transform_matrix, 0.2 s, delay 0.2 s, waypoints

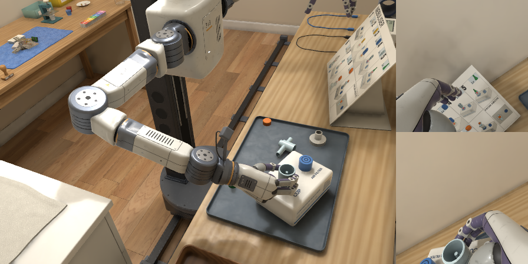R 512 -462 131, 47 77 -43, 85 -52 -1, 36, tips 16 19 124, 24 70 125, 7 70 125, -10 43 56, -22 42 50. L 513 -3 371, 0 0 -100, -100 0 0, 96, tips 15 12 123, 21 -106 124, 4 -106 125, -13 -107 122, -28 -104 102. Camera 617 -1060 796, -38 66 -65, 90 41 -10
right matrix: 0.230 0.851 0.471 0.512 0.360 -0.524 0.772 -0.462 0.904 -0.008 -0.427 0.131; gripper: 0.036; thumb: 0.016 0.019 0.124; index: 0.024 0.070 0.125; middle: 0.007 0.070 0.125; ring: -0.010 0.043 0.056; little: -0.022 0.042 0.050
left matrix: 0.002 -1.000 0.000 0.513 -1.000 -0.002 -0.001 -0.003 0.001 0.000 -1.000 0.371; gripper: 0.096; thumb: 0.015 0.012 0.123; index: 0.021 -0.106 0.124; middle: 0.004 -0.106 0.125; ring: -0.013 -0.107 0.122; little: -0.028 -0.104 0.102

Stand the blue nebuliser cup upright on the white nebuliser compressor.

right matrix: 0.224 0.847 0.482 0.512 0.363 -0.531 0.765 -0.462 0.904 0.003 -0.427 0.134; gripper: 0.043; thumb: 0.016 0.015 0.124; index: 0.024 0.075 0.125; middle: 0.007 0.075 0.125; ring: -0.011 0.042 0.056
left matrix: 0.002 -1.000 -0.001 0.513 -1.000 -0.002 -0.001 -0.003 0.001 0.001 -1.000 0.371
